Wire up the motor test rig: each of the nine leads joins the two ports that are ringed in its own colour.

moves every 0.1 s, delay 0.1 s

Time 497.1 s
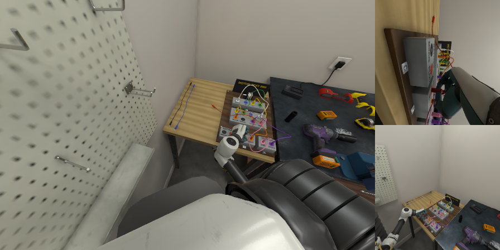C553 R583650344581557508502483599000t513537606i518556609m506545562r490543556l478542550e573624243 E478553

hold
hold
hold
R499505499499501500500
R499505500498504500500
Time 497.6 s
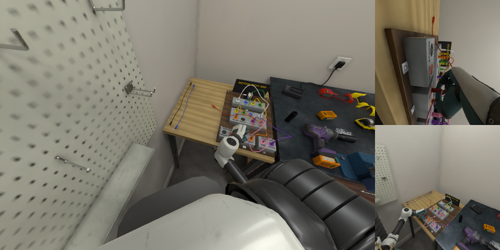C553 R583650344581558508502483598000t513537606i519556608m506545562r490543556l478542550e573624243 E478553

R499506500498509500500
R499506500498513501500
R499506500499514501500
R499506500499513500500
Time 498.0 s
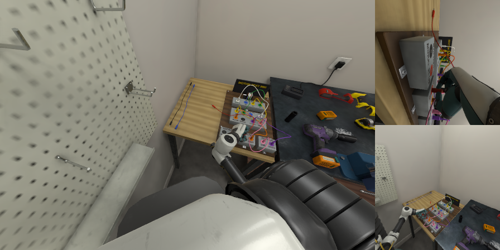C553 R584650344581558497515484597000t513537606i519555608m506545562r490543556l478542550e567627249 E478553

R499505500498510500500
hold
R499505499499502500500
R499505499499501500500
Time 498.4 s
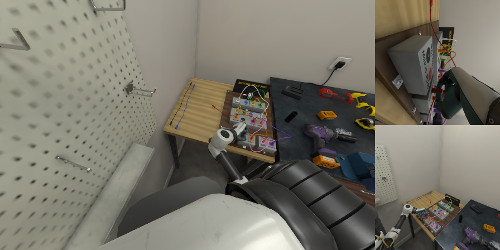C553 R584650344581558488526484595000t513537606i519555608m506545562r490543556l478542550e564628252 E478553

hold
hold
hold
R499502499t508522485i505478484m500499501r500500501l500500501
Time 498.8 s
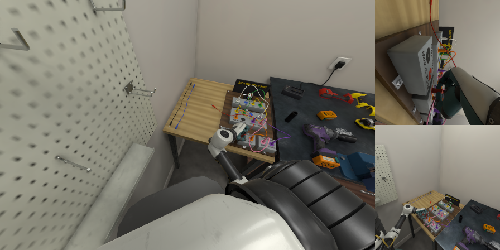C553 R584650344581558488526483595000t513537606i519555608m506545562r490543556l478542550e564628252 E478553

R499499499t506512493i502489493m500498504r500499504l501499503
R499498499t505498499i500504499m500500506r500498508l501497507
Rt504492502i499509500m500498508r500498505l501498507
Rt503492502i497510500m500499508r500499504l500499505
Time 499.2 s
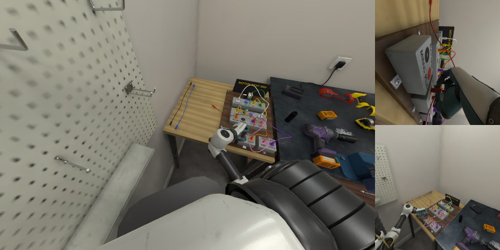C553 R584650343580558487526484595001t515535606i520558607m506544567r490541561l479540555e564628252 E478553

Rt502493501i497508500m500500506r500500504
Rt500498499i498502500m500500502l500500501
Rt500501499m500501502r499500505
R499497501i500498500
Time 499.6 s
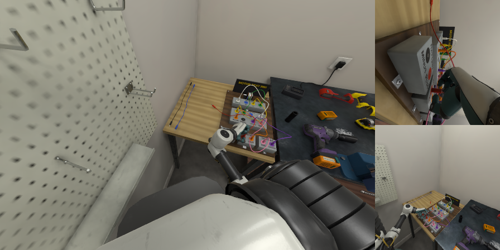C553 R584650343581558487526485595011t518528607i517566608m506543573r490540566l478539559e564628252 E478553

R493486503501501501500
R487473506503502503500
R484461511507503507500r500500499
R485456515509504510500r500500498
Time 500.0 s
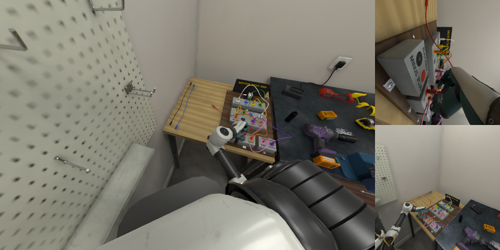C553 R581645345579560487528483595009t518529606i517565608m506544575r490540568l478539559e562629254 E478553

R486456520511504512500
R485460525512504513500
R484468530512504514500
R484478533511504515500
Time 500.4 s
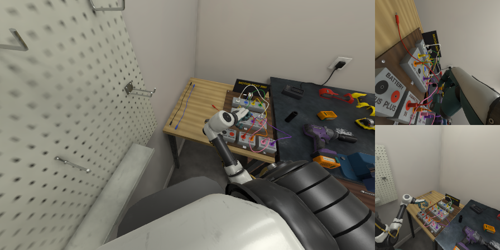C553 R574627355565575494538474589009t518530606i518565608m506544575r490540567l478539559e557628270 E478553

R483486537511504516500
R482491539511504516500
R481496541511503516500
R481500542510503516500
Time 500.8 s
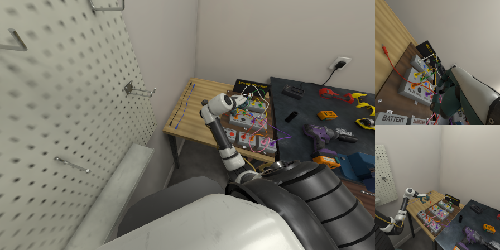C553 R567622371546589504550470582009t518530606i518565608m506544575r490540567l478539559e552625284 E478553

R482504542509504517500
R483507542509504517500
R484512541509504517500
R485517539509504517500
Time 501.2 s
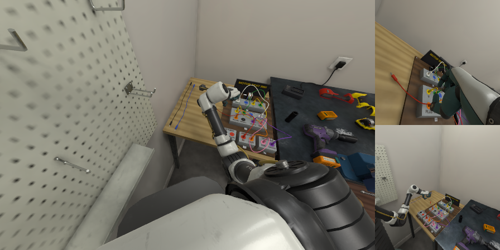C553 R560625387527595513560473575009t518530606i518565608m506544575r490540567l478539559e548622293 E478553

R487524537508505518500
R490531533507506517500
R493539528506507517500
R495544523506507517500
